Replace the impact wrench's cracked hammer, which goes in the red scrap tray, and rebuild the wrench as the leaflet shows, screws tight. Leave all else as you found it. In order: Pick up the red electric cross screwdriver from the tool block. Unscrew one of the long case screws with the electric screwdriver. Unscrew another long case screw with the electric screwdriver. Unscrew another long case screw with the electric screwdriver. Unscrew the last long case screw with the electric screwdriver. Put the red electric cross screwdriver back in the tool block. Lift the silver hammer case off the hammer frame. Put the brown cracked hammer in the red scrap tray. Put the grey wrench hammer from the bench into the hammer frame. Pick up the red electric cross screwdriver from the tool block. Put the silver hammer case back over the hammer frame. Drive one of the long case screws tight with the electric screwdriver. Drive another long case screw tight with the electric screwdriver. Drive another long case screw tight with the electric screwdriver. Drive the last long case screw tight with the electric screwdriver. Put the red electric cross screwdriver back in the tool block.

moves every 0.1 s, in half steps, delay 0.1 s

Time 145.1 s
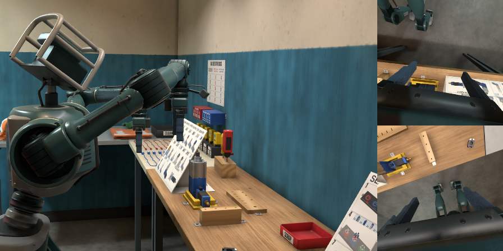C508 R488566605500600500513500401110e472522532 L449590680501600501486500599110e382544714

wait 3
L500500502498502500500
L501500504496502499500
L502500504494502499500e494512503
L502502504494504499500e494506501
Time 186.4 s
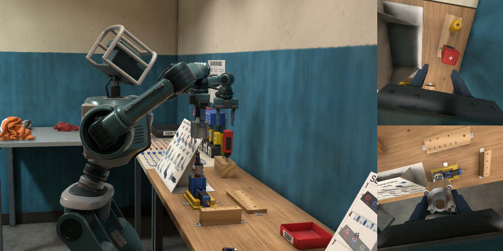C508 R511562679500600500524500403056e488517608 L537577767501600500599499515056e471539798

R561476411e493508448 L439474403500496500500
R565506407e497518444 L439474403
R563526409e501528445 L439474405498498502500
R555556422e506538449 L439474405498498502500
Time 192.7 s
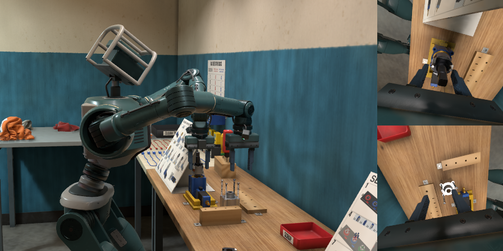C508 R544600637500600500403500476055e491534585 L509609681500600500597500525056e501525749

L500498500500500500460
L500500500500500500460
L500500500500500500460
L500500500500500500490
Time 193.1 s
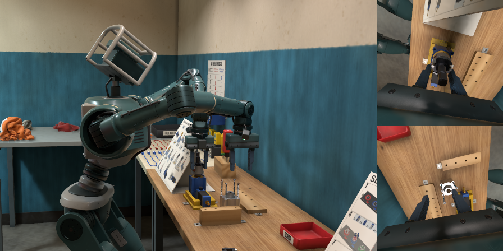C508 R544600637500600500403500476055e491534585 L509609681500600500597500525042e501525749

L500500500500500500490
L500500500500500500490
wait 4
L500488500
L500476500
L500470500
R500500500 L500468500
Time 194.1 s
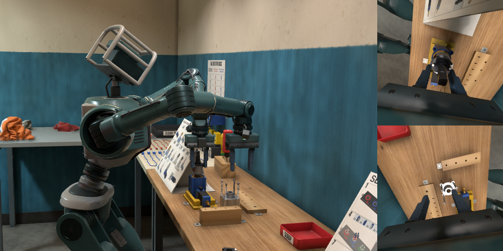C508 R544600637500600500403500476055e491534585 L509606682500600500597500525042e500524750

L500460500
L504454501
L518454512
L536460528e486494530
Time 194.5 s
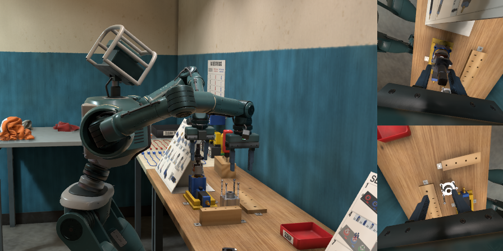C508 R544600637500600500403500476055e491534585 L509598682500600500597500525042e498521753

L556472545e487502540
L570486558e492514545
L577494565e497522543
R498500502 L579494564e497520539
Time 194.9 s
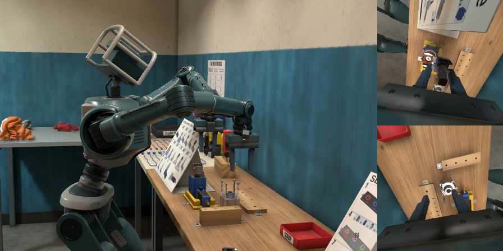C508 R544600637500600500403500476055e491535585 L523593694500600500597500525042e496524762

R482500520 L577494563e498518531
R465500545 L577494563e499520526
R450498567 L577492563e501520520
R443496576 L577492563e502518514
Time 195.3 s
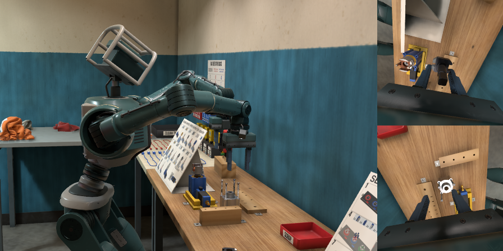C508 R540600643500600500403500476055e491532588 L537592706500600500597500525042e496528767

R437498579 L568494556e503514508
R437498579 L554496545e504510503
R438498581 L532496526
R438496581500498500500 L511498509
